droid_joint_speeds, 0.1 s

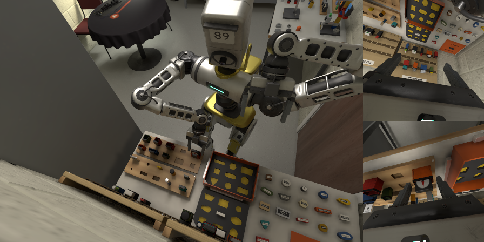R joints 95 6 -122 131 -137 76 -60, 305 9 68, 48 16 -87, -31 95 0, 64. L joints 27 133 49 131 -37 97 -100, 198 227 467, 49 21 -85, -40 92 0, 110. Torso joints 467. Base. Camera 565 285 969, -33 -43 -84, -64 76 -13

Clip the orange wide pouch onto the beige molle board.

[-0.21, -0.06, -0.20, -0.18, -0.26, -0.06, 0.06, 0.42, 0.00, 0.00, 0.00, 0.00, 0.00, 0.00, 0.00, 0.00, 0.001, 0.000, 0.000, 0.00]
